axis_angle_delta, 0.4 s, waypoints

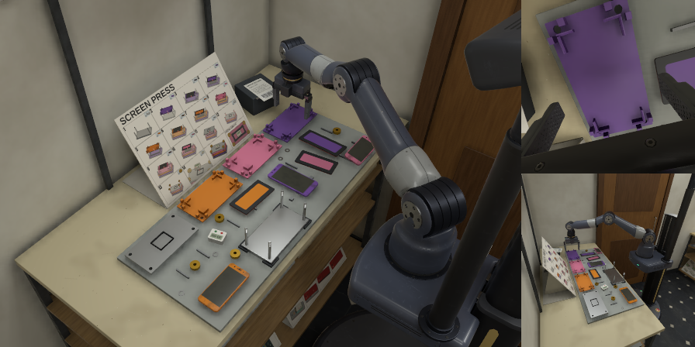R 650 -314 80, -1 -1 -100, -100 -1 1, 110. Base. Camera -93 852 1153, 42 -57 -71, -80 -60 -1

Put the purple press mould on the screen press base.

position: 0.2 -0.3 0.0; rotation: 0.04 0.11 -0.99 0.5
base: 0.0 0.0 0.0
